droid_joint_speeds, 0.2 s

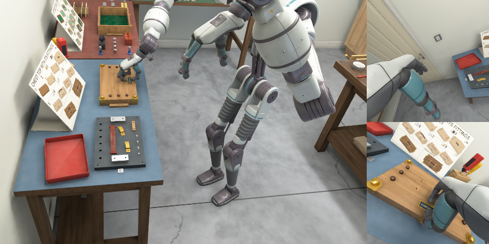R joints 49 73 -74 118 22 -59 86, 539 -384 839, -1 2 -100, 95 -32 -2, 11, tips 24 35 134, 26 78 135, 9 56 79. L joints 79 55 -22 103 64 -109 25, 645 428 1414, 0 0 -100, -100 0 0, 119, tips 21 14 152, 30 -130 154, 6 -130 154. Torso joints 554. Base. Camera 1180 1110 1906, -45 -63 -64, -86 51 10

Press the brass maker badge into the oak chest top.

[0.01, 0.01, 0.01, 0.02, 0.01, -0.01, -0.01, 0.93, -0.002, -0.034, 0.014, -0.007, 0.037, 0.012, 0.000, 0.000, 0.000, 0.00, 0.00, 0.00, 0.00, 0.00, 0.00, 0.00, 0.00, 0.000, 0.000, 0.000, 0.000, 0.000, 0.000, 0.000, 0.000, 0.000, 0.000, 0.000, 0.000, 0.00]
